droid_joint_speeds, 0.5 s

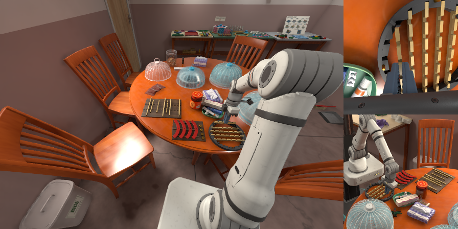R joints 3 26 104 -3 61 77, 533 -32 48, -20 -4 -98, -96 -20 20, 5. Torso joints 325. Camera 1 171 597, 66 18 -73, 26 -96 0

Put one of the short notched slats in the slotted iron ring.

[0.00, 0.01, 0.01, 0.00, -0.02, 0.00, 1.00, 0.000]
